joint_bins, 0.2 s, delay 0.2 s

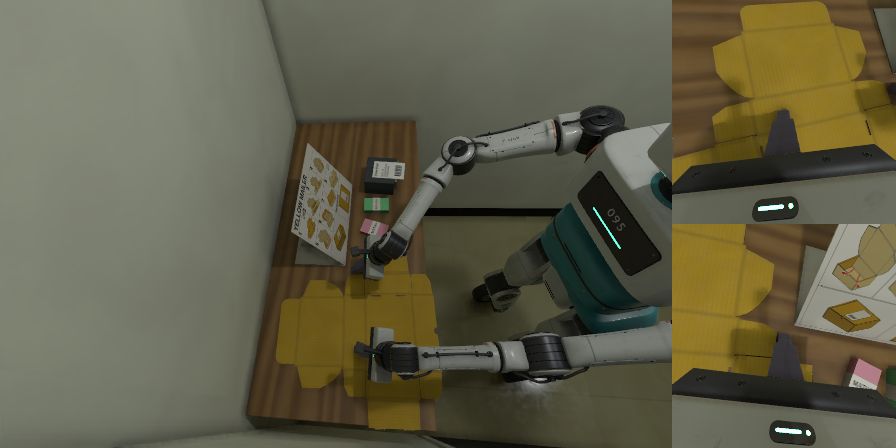R joints 76 15 -99 57 -122 64 -114, 670 -164 16, 42 -18 -89, -22 -97 9, 0. L joints 53 -7 -4 41 13 -68 -7, 704 90 19, 39 -28 -88, -26 -95 19, 0. Torso joints 392. Base. Camera 686 261 1061, 2 -51 -86, -98 15 -11

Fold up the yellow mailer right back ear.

128 123 128 123 128 129 128 0 128 128 128 127 128 129 128 0 128 128 128 128
